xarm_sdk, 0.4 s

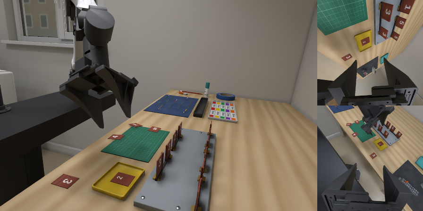R 224 -217 200, 52 48 -71, 71 -70 5, 75. L 412 -70 124, 37 -55 -75, 87 -6 48, 75. Camera 604 -447 278, -23 93 -28, 97 25 6
right.set_servo_cartesian([223.7, -217.4, 200.1, 175.8, -44.8, 48.3])
right.set_gripper_position(850)
left.set_servo_cartesian([411.6, -69.6, 123.7, 147.1, 27.5, 69.5])
left.set_gripper_position(850)

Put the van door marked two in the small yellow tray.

finish()
